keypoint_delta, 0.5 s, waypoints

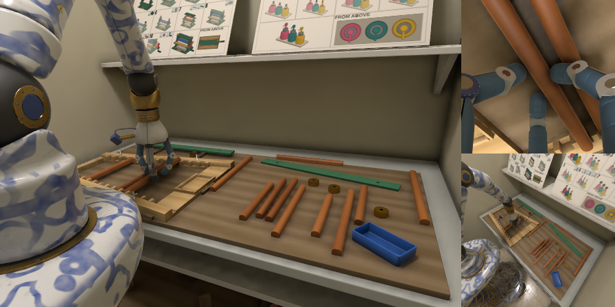R -224 308 768, -1 100 0, -7 0 100, 27, tips 0 -21 147, 19 11 146, -19 11 146. Base. Camera 1147, -2 32 95, 100 5 0

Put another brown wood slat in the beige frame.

R499496500501500494500500507t500500500i508505502m500500500 B500500500
